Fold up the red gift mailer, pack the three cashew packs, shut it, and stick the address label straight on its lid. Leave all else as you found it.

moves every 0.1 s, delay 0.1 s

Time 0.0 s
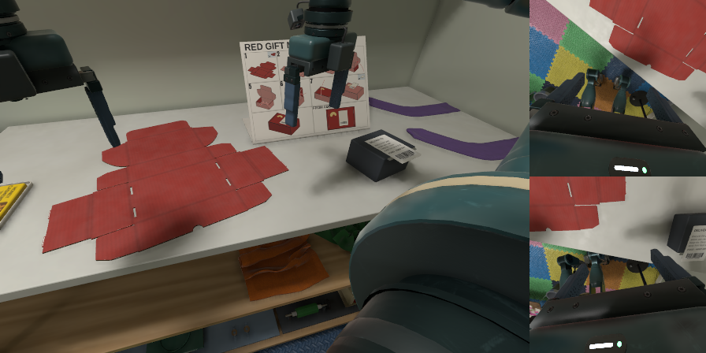C539 R521547357500600500578500563110e585500318 L436540312499600500578501563110e404498246 E460539

hold
E509501
E533503
E567505
E600508
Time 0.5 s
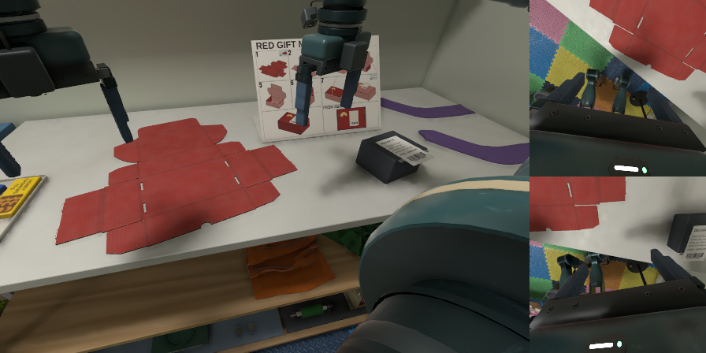C540 R530547355500600500582500557110e591500312 L442540316499600500582501558110e405498252 E464539

E623510
E631511
E623510
E599508
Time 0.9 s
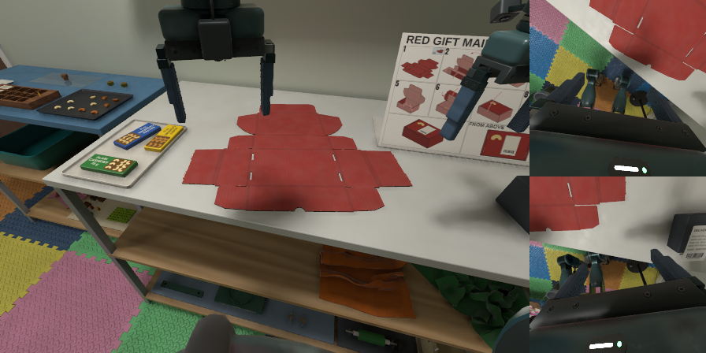C542 R587546324500600500599500510110e620499257 L490540333499600500599501511110e428497294 E493542

E564505
hold
hold
hold
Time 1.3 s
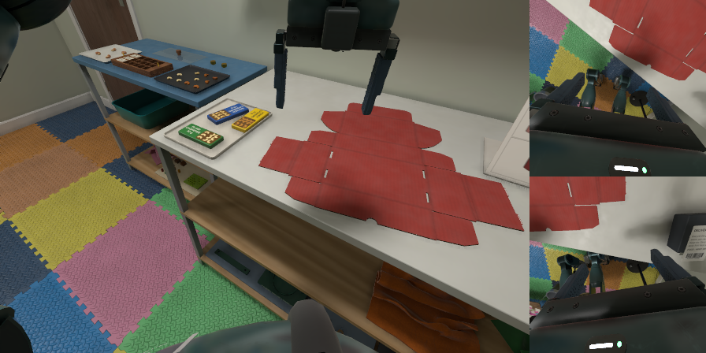C543 R609545296500600500598500482110e622499222 L519539331499600501598501483110e448497312 E509543

hold
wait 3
L501500500
L503501498499499498500
L507501495497497496500
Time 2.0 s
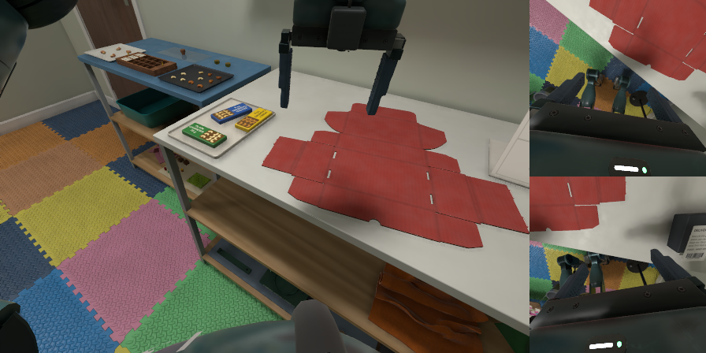C543 R610545295500600500598500482110e622499221 L520539331499600501598501482110e449497312 E510543

L510501493496495493500
L515502490494493491500e496503502
L519501487492492489500e496503502
L522499485489489487500e495504503
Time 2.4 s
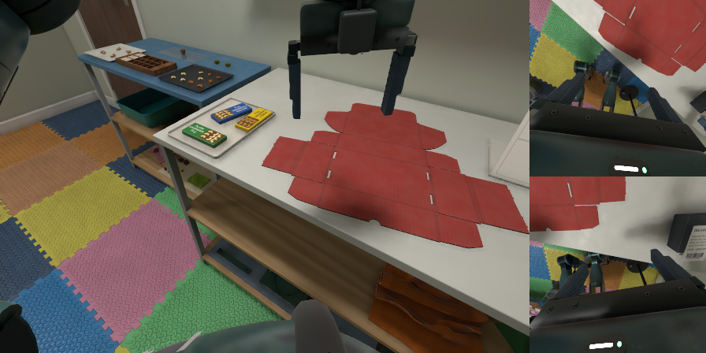C543 R610545295500600500598500482110e622499221 L525540327511599493599489491110e448498313 E510543

L525496482487487485500e494506504
L528493480484485484500e493507504
L530488478480483483500e493508504
L531483478477480482500e491509505
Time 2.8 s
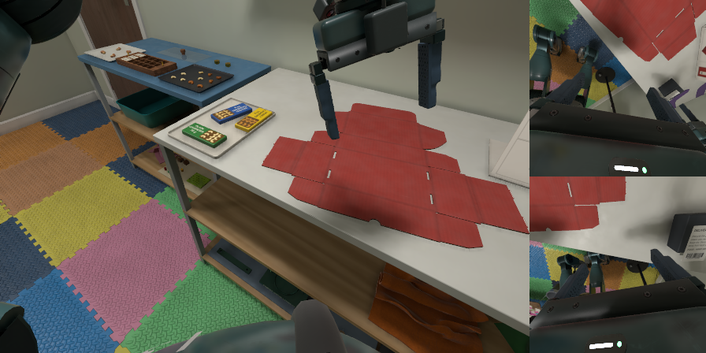C543 R610545295500600500598500482110e622499221 L536538319535591478593468515110e446500314 E510543

L531476479473478482500e490510506
L531469480468477483500e490511506
L529463485463476484500e489512505
L526458490459475485500e489513505
